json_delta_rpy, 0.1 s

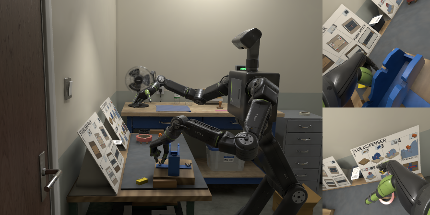R 586 -374 265, 13 79 -59, 92 -32 -22, 96, tips 15 -12 123, 21 106 124, 4 106 125, -13 107 122, -28 104 102. L 509 184 78, 1 -2 -100, -83 55 -1, 5, tips 15 -33 124, 16 -61 126, 6 -43 74, -10 -40 66, -21 -39 59. Base. Camera 613 1512 556, -8 -98 -17, -100 8 2

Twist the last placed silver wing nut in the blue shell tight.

{"left": {"position": {"x": -0.2, "y": 0.3, "z": -0.7}, "rotation": {"roll": 0.0, "pitch": -0.4, "yaw": -3.0}, "grip": 0.06}}
